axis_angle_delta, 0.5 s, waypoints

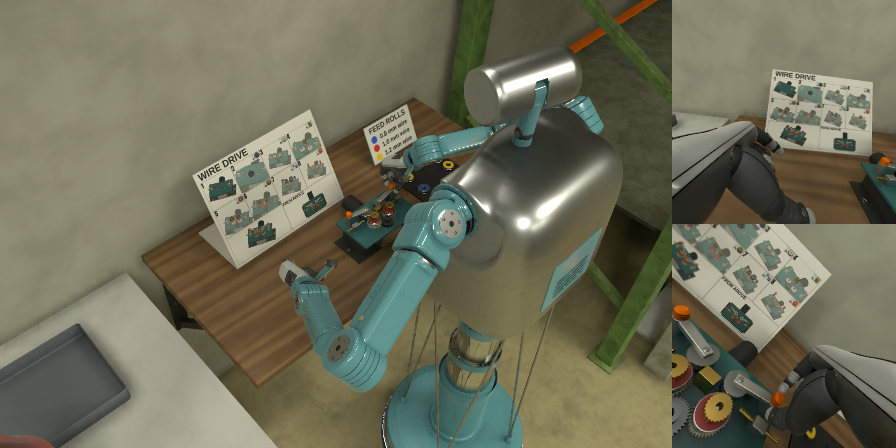R 446 -97 115, 0 0 -100, 100 -2 0, 12, tips 15 27 125, 15 66 125, 6 42 73. L 349 315 157, 26 -70 -67, -94 -35 0, 54, tips 15 0 125, 15 -94 125, 6 -43 74. Base. Camera -483 970 1461, 50 -46 -73, -67 -74 0

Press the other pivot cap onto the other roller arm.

right position: -1.9 -5.0 3.0; rotation: 0.94 -0.04 -0.35 10.9; gripper: 4.1; thumb: 0.0 -1.9 0.0; index: 0.0 2.0 0.0; middle: 0.0 0.1 0.2
left position: 0.0 0.0 0.0; gripper: 5.4; thumb: 0.0 0.0 0.0; index: -0.1 0.0 0.0; middle: 0.0 0.0 0.0
base: 0.0 0.0 0.1
